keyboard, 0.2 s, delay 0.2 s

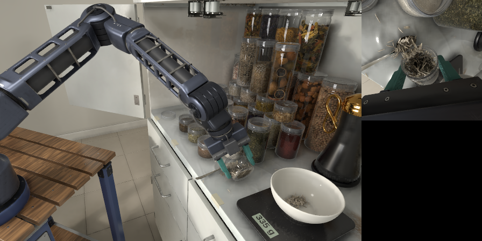R 168 412 499, 45 89 -7, 88 -43 22, 67. Camera 453, 0 46 89, 100 0 0

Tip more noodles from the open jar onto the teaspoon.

> a2 r1 s1 i7 e2 l1 x6
